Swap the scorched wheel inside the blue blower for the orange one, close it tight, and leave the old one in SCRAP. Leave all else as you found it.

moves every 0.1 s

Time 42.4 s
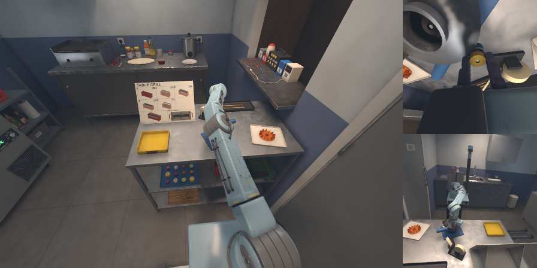C544 R520651442500600500406500535026e513596361 E494544

R500501502500483500490
R500501503500473500500
R500501504500463500500
R499501505500455500500
R498501506501450500500
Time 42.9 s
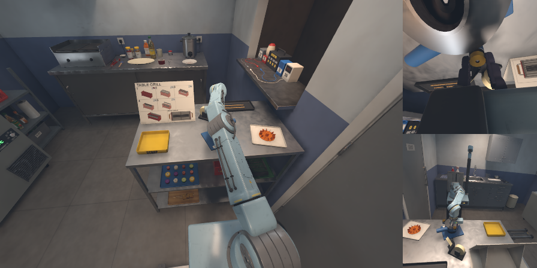C544 R520651444500600500402500479026e518598362 E494544

R497501505502447499500
R496500505503446499500
R495500504502447498500
R495500503502447497500
R494500502503447497500
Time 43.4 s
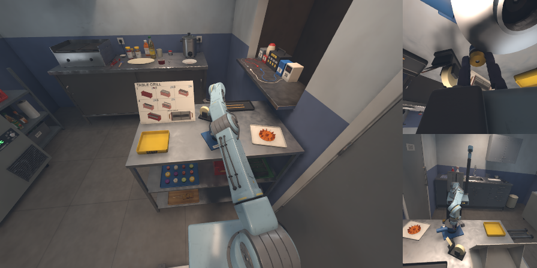C544 R518651446499600503465502406026e521599362 E494544

R494500501502447497500
R494500500501446497500
R495500499501447498500
R495500498500448498500
R496500497500449498500
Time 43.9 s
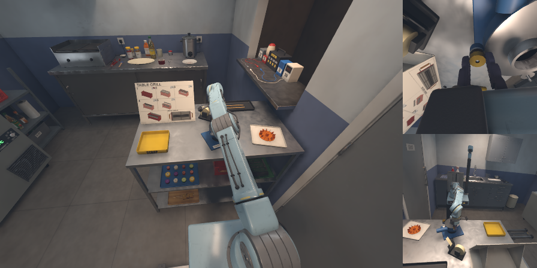C544 R515651445499600503560503420026e520597362 E494544

R497500496499451498500
R498500496498450498500
R499500496498449498500
R500500496499449498500
R501500496500448499500e496488496
